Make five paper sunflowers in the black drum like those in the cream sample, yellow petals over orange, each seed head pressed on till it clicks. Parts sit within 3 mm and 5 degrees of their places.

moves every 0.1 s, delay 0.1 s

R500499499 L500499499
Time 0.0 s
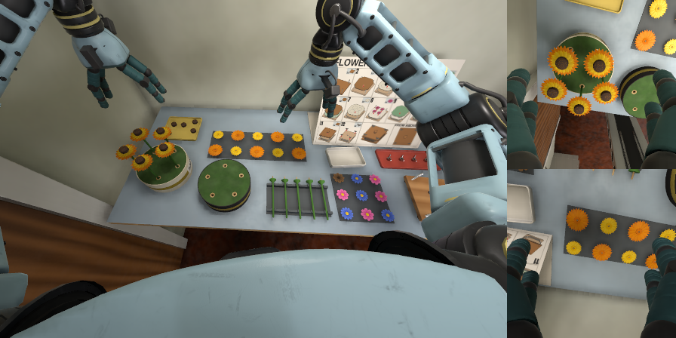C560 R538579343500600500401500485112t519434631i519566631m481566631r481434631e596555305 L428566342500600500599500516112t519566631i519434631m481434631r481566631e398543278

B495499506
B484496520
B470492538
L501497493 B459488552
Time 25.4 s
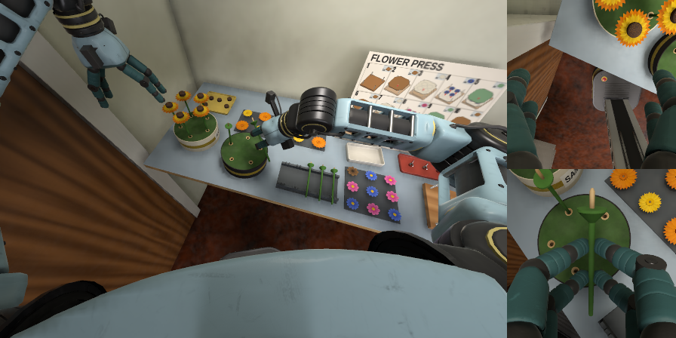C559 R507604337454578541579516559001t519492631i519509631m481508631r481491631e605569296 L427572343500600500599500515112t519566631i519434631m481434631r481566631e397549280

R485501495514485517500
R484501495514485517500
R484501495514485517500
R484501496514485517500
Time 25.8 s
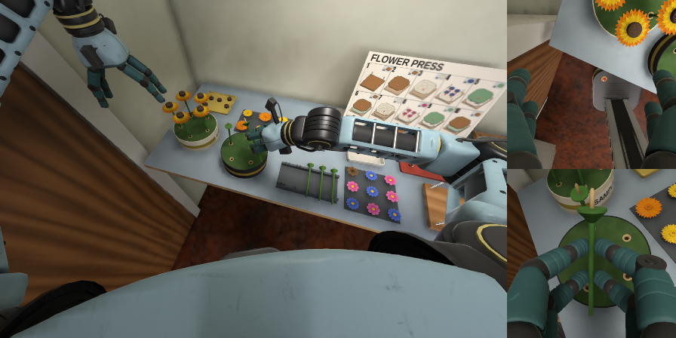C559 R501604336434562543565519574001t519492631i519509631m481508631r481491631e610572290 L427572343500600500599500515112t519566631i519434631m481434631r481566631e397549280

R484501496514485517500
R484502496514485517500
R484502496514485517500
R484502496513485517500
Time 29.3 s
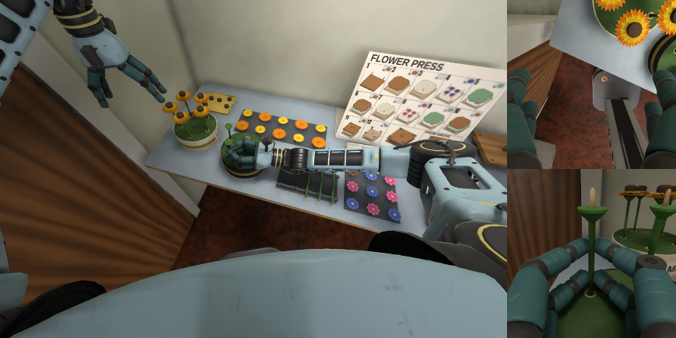C559 R484617333401499513513498599001t519492631i519509631m481508631r481491631e599580297 L427572343500600500599500515112t519566631i519434631m481434631r481566631e397549280

R504499498t500498500i500502500m500502500r500498500
R509499498t500496500i500504500m500504500r500496500
R516498497500501499500t500491499i500508499m500509499r500492499
R522497496499502498500t500492500
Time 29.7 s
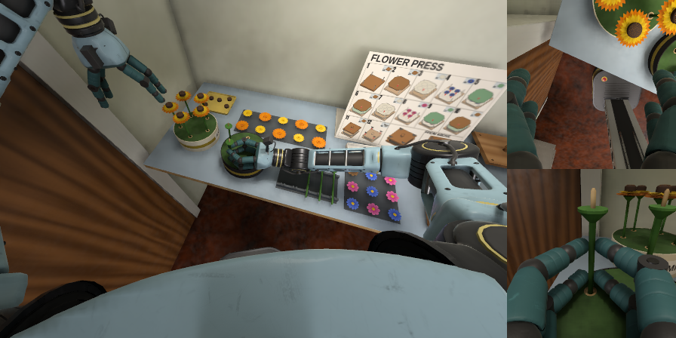C559 R485617333401499513513498599005t519490631i519511632m481510631r481488632e600580297 L427572343500600500599500515112t519566631i519434631m481434631r481566631e397549280

R524496497496505494500t500495500i500504500m500505500r500496500
R523495497493508491500t500499500r500499500
R521495498491511487500
R518495499490512485500
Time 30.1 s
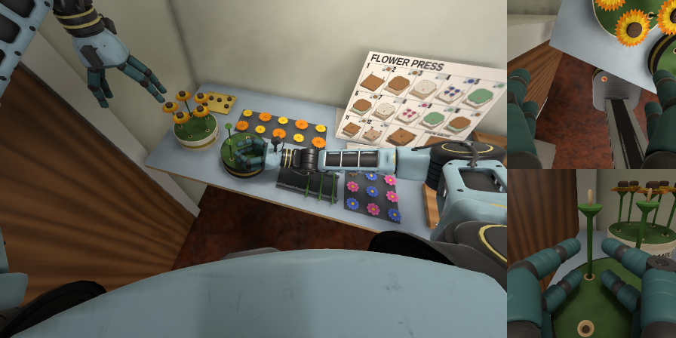C559 R492617332402505518518500598018t519483631i519517631m481517631r481482631e606576293 L427572343500600500599500515112t519566631i519434631m481434631r481566631e397549280

R517496499489513484500
R516496499488514483500
R516496498488514483500
R516496498488514483500
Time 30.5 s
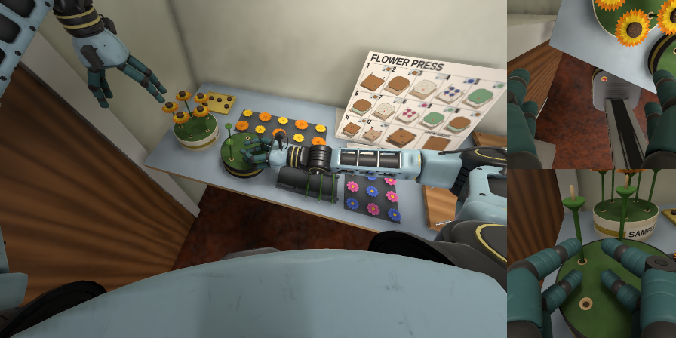C559 R497616333408524530533507594018t519483631i519517632m481517631r481483631e613574286 L427572343500600500599500515112t519566631i519434631m481434631r481566631e397549280

R517496499488514482500
R517495500489515482500
R517495501489515482500
R516495501489516483500
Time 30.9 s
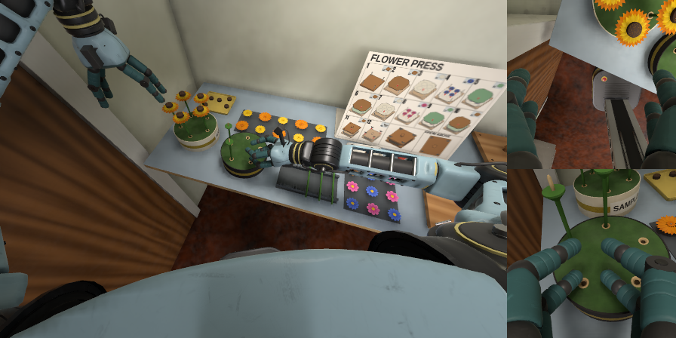C559 R503615333420546539548511587018t519483631i519517632m481517631r481483631e615577280 L427572343500600500599500515112t519566631i519434631m481434631r481566631e397549280

R516495501488515483500
R515496501488515483500
R515496501488515482500
R515496501488515482500
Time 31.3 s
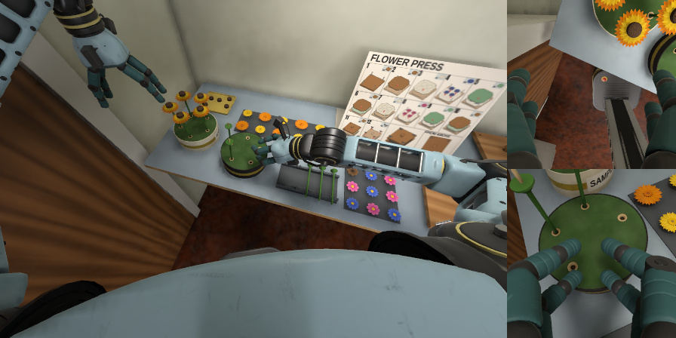C559 R509614334437565544564511576018t519483631i519517632m481517631r481483631e614576282 L427572343500600500599500515112t519566631i519434631m481434631r481566631e397549280

R515496501488515482500
R515496500488515482500
R515497500488515483500
R517498498488516485500
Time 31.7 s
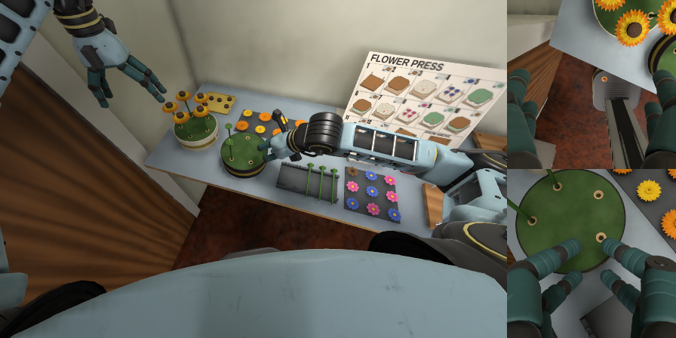C559 R514613334458580543578507563018t519483631i519517632m481517631r481483631e610577288 L427572343500600500599500515112t519566631i519434631m481434631r481566631e397549280

R520500495489518488500
R524502492489520492500
R528504489490522495500
R531506487490523497500
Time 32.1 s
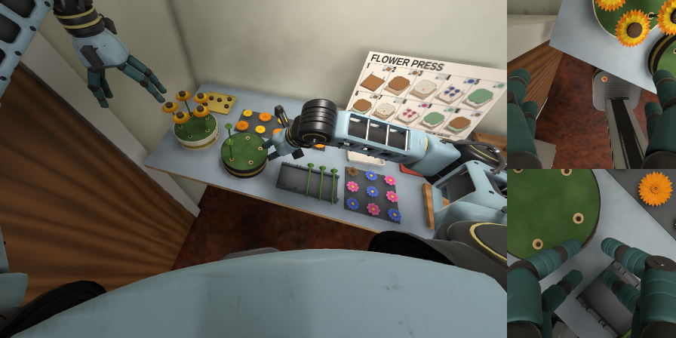C559 R521614333478590538589502546018t519483631i519517632m481517631r481483631e606576293 L427572343500600500599500515112t519566631i519434631m481434631r481566631e397549280

R532507485490523498500
R532508485490524498500
R532508485490524498500
R532507486491524498500
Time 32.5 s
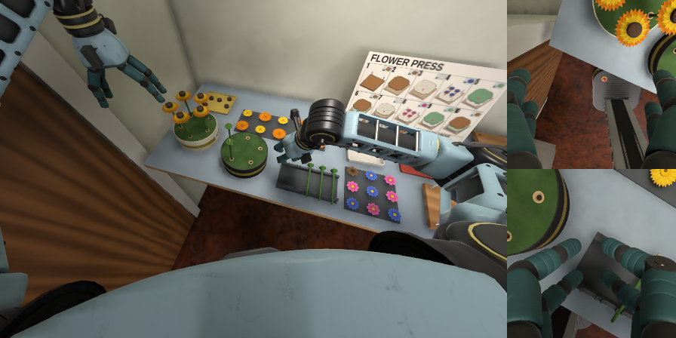C559 R531616329489594532597504522018t519483631i519517632m481517631r481483631e609575290 L427572343500600500599500515112t519566631i519434631m481434631r481566631e397549280

R532507486491524498500
R532507486491524498500
R531507486491523499500
R530506486491522499500
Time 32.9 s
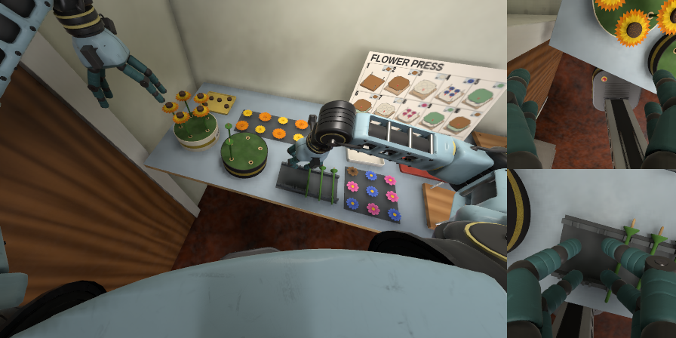C559 R541618325498597524600503495018t519483631i519517632m481517631r481483631e614573285 L427572343500600500599500515112t519566631i519434631m481434631r481566631e397549280

R524505489493518499500
R518503492495513499500
R510502495497508499500
R505501497
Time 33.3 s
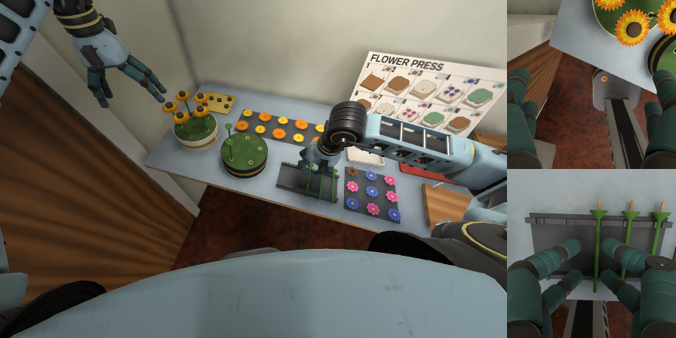C559 R550620321503599516597501474018t519483631i519517632m481517631r481483631e617570281 L427572343500600500599500515112t519566631i519434631m481434631r481566631e397549280

hold
hold
hold
R500509500496500501500
R500518500492499502500
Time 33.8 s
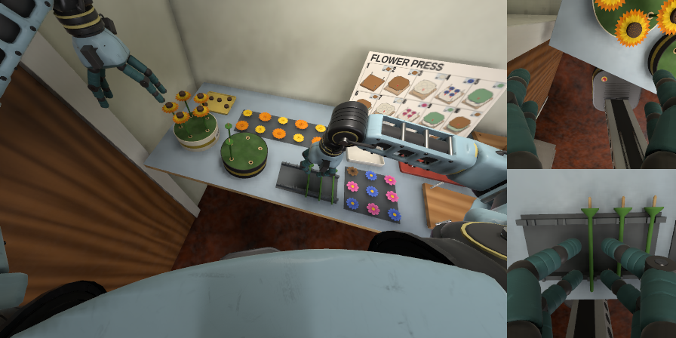C559 R551620321504599515596500471018t519483631i519517632m481517631r481483631e618570280 L427572343500600500599500515112t519566631i519434631m481434631r481566631e397549280

R500527500489499503500
R501530500489499503500
R500529500491500503500
R500525499
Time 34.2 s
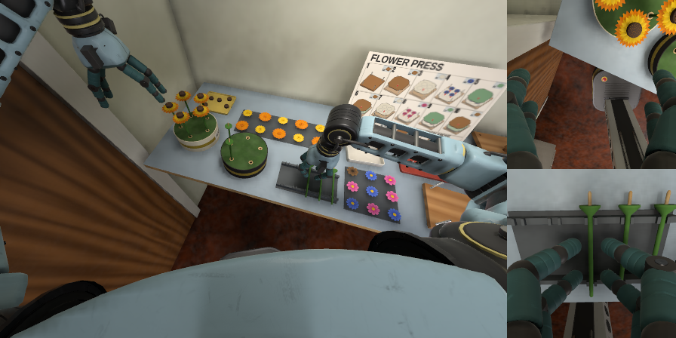C559 R551628321502600505596499472018t519483631i519517632m481517631r481483631e617572281 L427572343500600500599500515112t519566631i519434631m481434631r481566631e397549280

R500519499
R500513499
hold
hold
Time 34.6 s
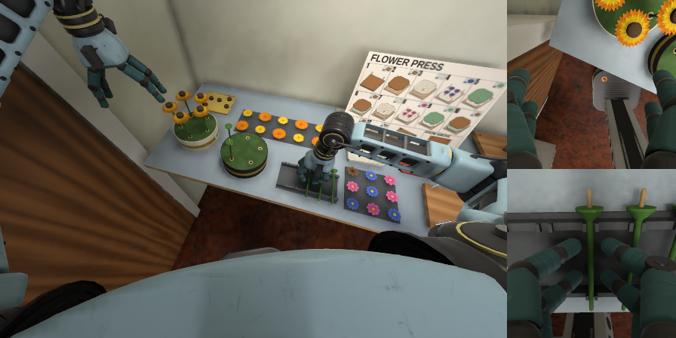C559 R551635321500600500596499472018t519483631i519517632m481517631r481483631e616575281 L427572343500600500599500515112t519566631i519434631m481434631r481566631e397549280

hold
hold
Rt500506501i500496501m500497501r500503501
Rt500505501i500497501
Rt500506501i500496501r500503501
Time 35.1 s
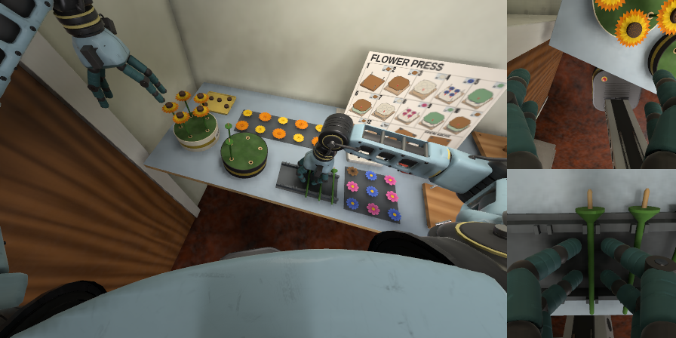C559 R551635321500600500596500471017t519484631i519516632m481517631r481483631e616575281 L427572343500600500599500515112t519566631i519434631m481434631r481566631e397549280

Rt500505499i500495499m500496500r500504500
Rt500504499i500494498m500495499r500505499
Ri500495499m500495499r500505499
Rt500502500m500496499r500505499
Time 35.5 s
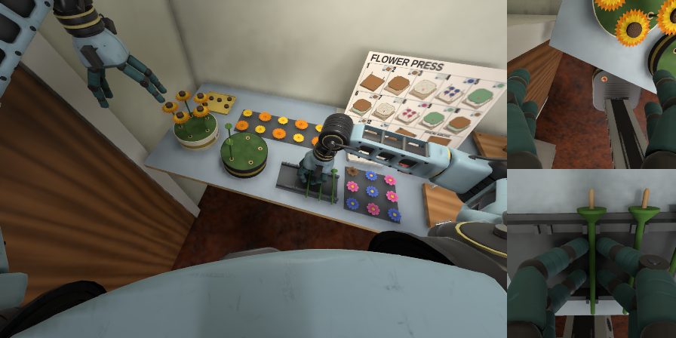C559 R551635321500600500596500471005t519490631i519511632m481513632r481487632e616575281 L427572343500600500599500515112t519566631i519434631m481434631r481566631e397549280

Rt500503499i500495499
Rt500504499i500494498m500496499
Rt500505499i500493498m500495499r500504499
Rt500505499i500492497r500505499
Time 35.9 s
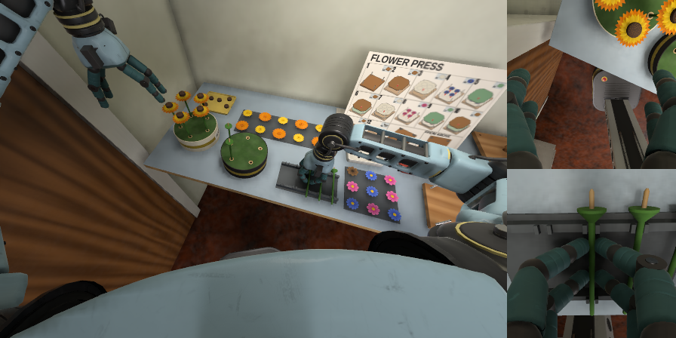C559 R551635321500600500596500471003t519491631i519510632m481510631r481490632e616575281 L427572343500600500599500515112t519566631i519434631m481434631r481566631e397549280

Rt500506498m500495499r500506498
Rt500506497i500493497m500494498r500506498
hold
hold
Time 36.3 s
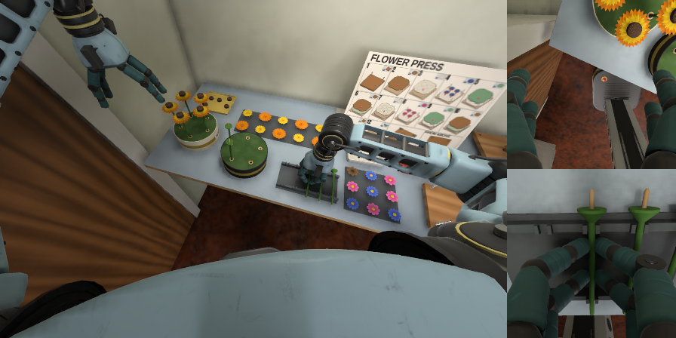C559 R551635321500600500596500472001t519492632i519510632m481510632r481491632e616575281 L427572343500600500599500515112t519566631i519434631m481434631r481566631e397549280

R500497499
R500493499
R499486500501499500500
R496480502502497500500
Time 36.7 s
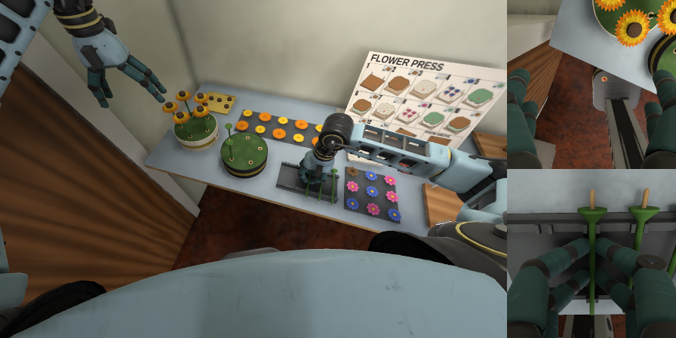C559 R551635321500600500596500472001t519492631i519510632m481510632r481491632e616575281 L427572343500600500599500515112t519566631i519434631m481434631r481566631e397549280

R490476507506493501500
R483475512509489501500
R477475516512485501500
R473475519515482501500e489500516
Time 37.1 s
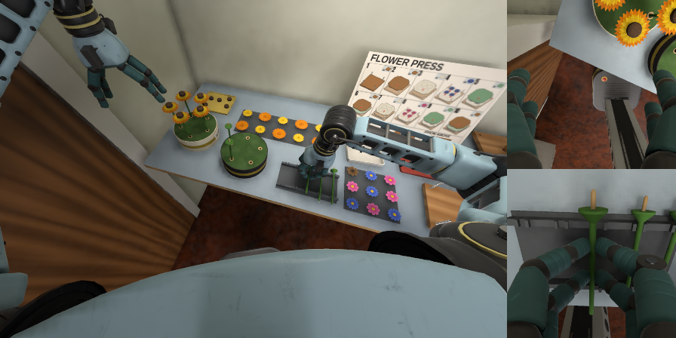C559 R548628323500600505597502477001t519492631i519510632m481510632r481491632e615574282 L427572343500600500599500515112t519566631i519434631m481434631r481566631e397549280

R472476520516481502500
R472476521517480502500
R471477521517480502500
R471476522517480502500
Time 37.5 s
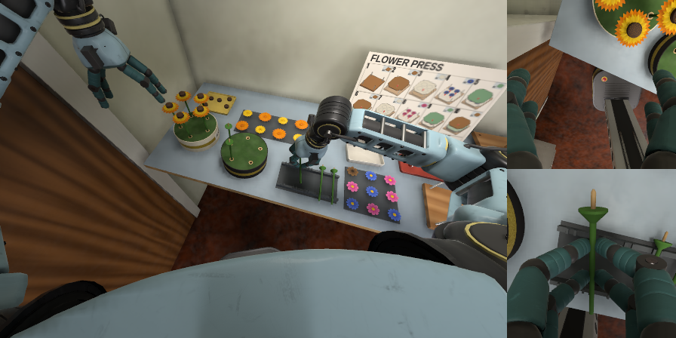C559 R540621330495598520600505498001t519492631i519510632m481510632r481491632e612574287 L427572343500600500599500515112t519566631i519434631m481434631r481566631e397549280

R471477521517481502500
R471476521517481502500
R472477521517481502500
R472477521517480502500
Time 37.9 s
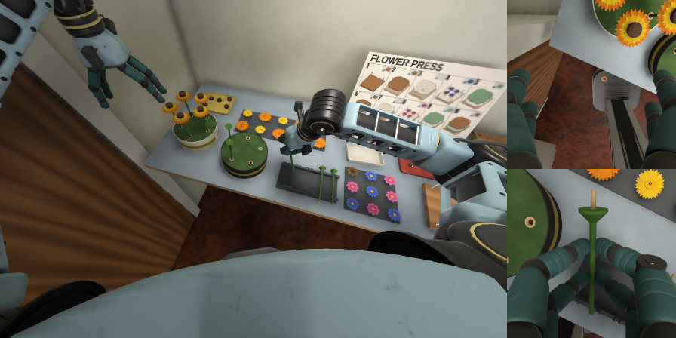C559 R530613337488592536598505520001t519492631i519510632m481510632r481491632e608574291 L427572343500600500599500515112t519566631i519434631m481434631r481566631e397549280

R473479520517481503500
R475482518517482505500
R478488515516483508500
R481493511516484512500
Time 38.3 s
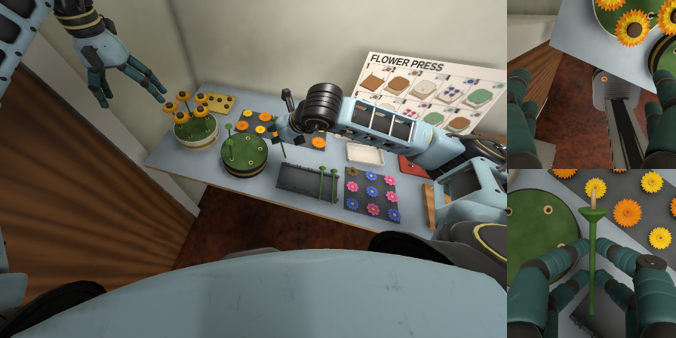C559 R521606344476584548591502541001t519492631i519510632m481510632r481491632e606574294 L427572343500600500599500515112t519566631i519434631m481434631r481566631e397549280

R484497508515485514500
R486499506515485515500
R486500506515485516500
R486501506515485516500
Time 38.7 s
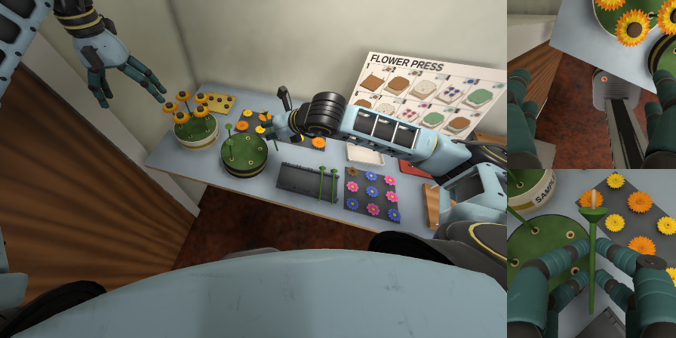C559 R515604348457571556582505557001t519492631i519510632m481509632r481491632e609575290 L427572343500600500599500515112t519566631i519434631m481434631r481566631e397549280

R486501506515486517500
R487501506515486517500
R487501506515486517500
R487502506515486516500
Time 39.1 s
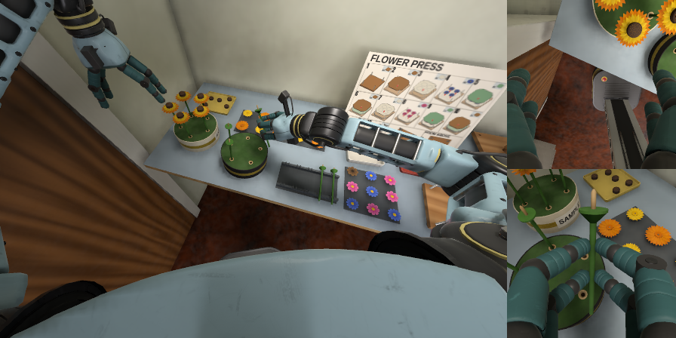C559 R509604351437553557571509570001t519492631i519510632m481509632r481491632e613577285 L427572343500600500599500515112t519566631i519434631m481434631r481566631e397549280

R486502507514486516500
R485502507514485516500
R485502507514486516500
R486501508515486516500
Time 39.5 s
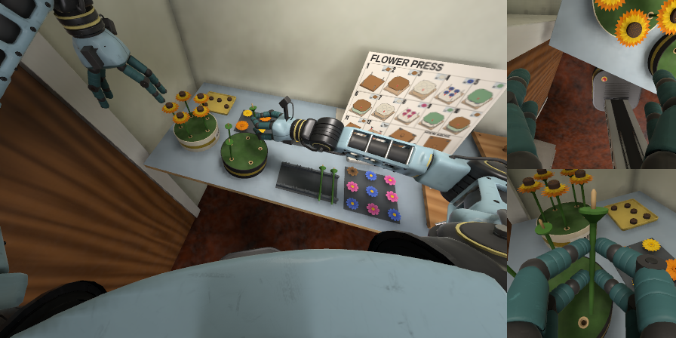C559 R504604353421532552557508582001t519492631i519510632m481509632r481491632e612578284 L427572343500600500599500515112t519566631i519434631m481434631r481566631e397549280

R487501508515487516500
R488501507514487515500
R490501505511489512500
R492500503508492509500
